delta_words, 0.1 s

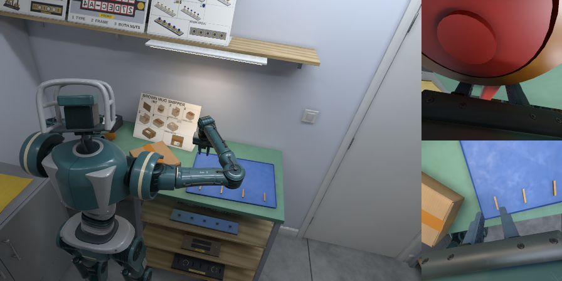R 49 871 1080, 3 98 19, 98 0 -18, 30. L -615 1087 1261, -10 88 -46, 98 0 -22, 50. Base. Camera 1104, 6 59 81, 100 -10 0

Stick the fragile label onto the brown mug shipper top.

R right 0 L up 29 tipaway 0 close 21 B500500500
